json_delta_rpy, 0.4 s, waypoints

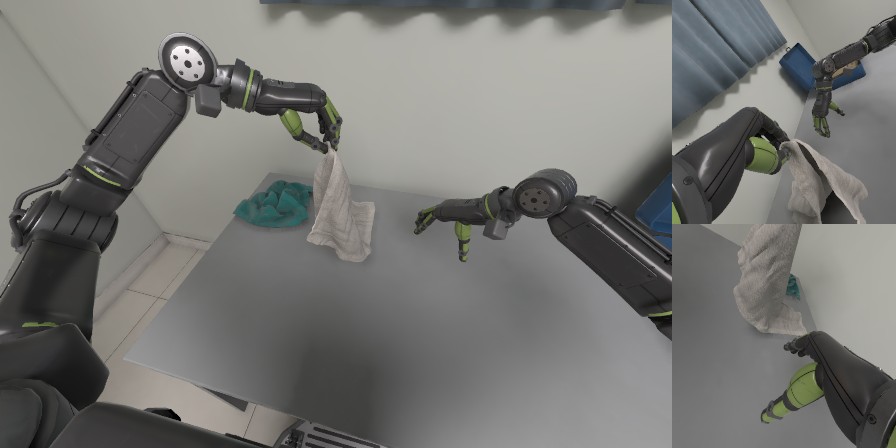R 514 -135 907, 0 1 -100, 57 82 1, 96, tips 15 -12 123, 20 102 125, 4 106 125, -13 107 122, -28 105 102. L 498 124 1121, 18 -39 -90, -39 82 -43, 0, tips 14 -44 122, 19 -58 125, 3 -55 124, -12 -52 122, -28 -54 109. Base. Head 13 45. Camera 103 18 1338, 69 15 -71, 22 -98 0

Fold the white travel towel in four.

{"right": {"position": {"x": -0.1, "y": 0.0, "z": 0.1}, "thumb": {"thumb_x": 0.1, "thumb_y": 0.0, "thumb_z": 0.2}, "index": {"index_x": 0.2, "index_y": 3.5, "index_z": -1.4}, "middle": {"middle_x": 0.0, "middle_y": 0.2, "middle_z": 0.0}, "ring": {"ring_x": 0.0, "ring_y": 0.2, "ring_z": -0.1}, "little": {"little_x": 0.1, "little_y": 0.3, "little_z": 0.0}}, "left": {"position": {"x": -13.4, "y": 0.0, "z": 54.4}, "rotation": {"roll": -3.4, "pitch": -1.5, "yaw": 2.8}, "thumb": {"thumb_x": 4.6, "thumb_y": -21.7, "thumb_z": -11.0}, "index": {"index_x": 0.4, "index_y": 17.7, "index_z": -7.2}, "middle": {"middle_x": 0.6, "middle_y": 4.9, "middle_z": -2.0}, "ring": {"ring_x": 0.0, "ring_y": 0.2, "ring_z": -0.1}, "little": {"little_x": 0.1, "little_y": -0.5, "little_z": 0.0}}, "head": {"pan": -0.2, "tilt": 0.0}}
